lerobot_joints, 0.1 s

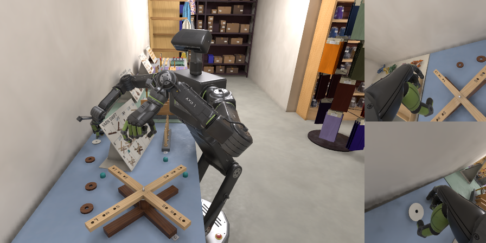R joints 71 62 -96 89 -129 89 -50, 450 -479 49, 0 1 -100, -6 -100 -1, 39, tips 15 10 116, 15 84 116, 6 43 74, -10 40 66, -21 39 60. L joints 80 59 -46 117 70 -102 48, 459 268 375, 0 0 -100, -100 0 0, 38, tips 15 -11 114, 15 -83 115, 6 -43 74, -10 -40 66, -21 -39 59. Torso joints 462. Base. Camera 737 939 772, -51 -75 -42, -83 56 1
{"right_j1.pos": 71.1, "right_j2.pos": 62.0, "right_j3.pos": -96.4, "right_j4.pos": 89.3, "right_j5.pos": -129.2, "right_j6.pos": 89.1, "right_j7.pos": -50.2, "right_grip.pos": 41, "right_thumb_x.pos": 15.1, "right_thumb_y.pos": 9.6, "right_thumb_z.pos": 115.7, "right_index_x.pos": 14.9, "right_index_y.pos": 84.2, "right_index_z.pos": 116.3, "right_middle_x.pos": 6.1, "right_middle_y.pos": 43.4, "right_middle_z.pos": 74.4, "right_ring_x.pos": -9.8, "right_ring_y.pos": 40.2, "right_ring_z.pos": 65.9, "right_little_x.pos": -21.2, "right_little_y.pos": 39.1, "right_little_z.pos": 59.7, "left_j1.pos": 80.1, "left_j2.pos": 58.7, "left_j3.pos": -45.6, "left_j4.pos": 117.4, "left_j5.pos": 70.4, "left_j6.pos": -101.7, "left_j7.pos": 47.6, "left_grip.pos": 39, "left_thumb_x.pos": 15.1, "left_thumb_y.pos": -10.7, "left_thumb_z.pos": 113.9, "left_index_x.pos": 14.9, "left_index_y.pos": -83.1, "left_index_z.pos": 115.0, "left_middle_x.pos": 6.1, "left_middle_y.pos": -43.4, "left_middle_z.pos": 73.9, "left_ring_x.pos": -9.9, "left_ring_y.pos": -40.4, "left_ring_z.pos": 66.0, "left_little_x.pos": -21.2, "left_little_y.pos": -39.3, "left_little_z.pos": 59.5, "t1.pos": 461.6, "forward.pos": 0.0, "left.pos": 0.0, "turn_left.pos": 0.0}

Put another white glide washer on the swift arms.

{"right_j1.pos": 69.0, "right_j2.pos": 60.5, "right_j3.pos": -96.9, "right_j4.pos": 86.7, "right_j5.pos": -130.0, "right_j6.pos": 86.7, "right_j7.pos": -49.3, "right_grip.pos": 41, "right_thumb_x.pos": 15.4, "right_thumb_y.pos": 9.6, "right_thumb_z.pos": 115.9, "right_index_x.pos": 14.9, "right_index_y.pos": 84.3, "right_index_z.pos": 116.4, "right_middle_x.pos": 6.1, "right_middle_y.pos": 43.5, "right_middle_z.pos": 74.2, "right_ring_x.pos": -9.9, "right_ring_y.pos": 40.2, "right_ring_z.pos": 65.1, "right_little_x.pos": -21.0, "right_little_y.pos": 39.2, "right_little_z.pos": 59.8, "left_j1.pos": 80.1, "left_j2.pos": 58.7, "left_j3.pos": -45.6, "left_j4.pos": 117.4, "left_j5.pos": 70.4, "left_j6.pos": -101.7, "left_j7.pos": 47.6, "left_grip.pos": 40, "left_thumb_x.pos": 14.7, "left_thumb_y.pos": -10.9, "left_thumb_z.pos": 113.9, "left_index_x.pos": 14.9, "left_index_y.pos": -83.0, "left_index_z.pos": 115.5, "left_middle_x.pos": 6.1, "left_middle_y.pos": -43.3, "left_middle_z.pos": 73.3, "left_ring_x.pos": -9.9, "left_ring_y.pos": -39.6, "left_ring_z.pos": 66.2, "left_little_x.pos": -21.0, "left_little_y.pos": -39.4, "left_little_z.pos": 59.5, "t1.pos": 461.6, "forward.pos": 0.0, "left.pos": 0.0, "turn_left.pos": 0.0}
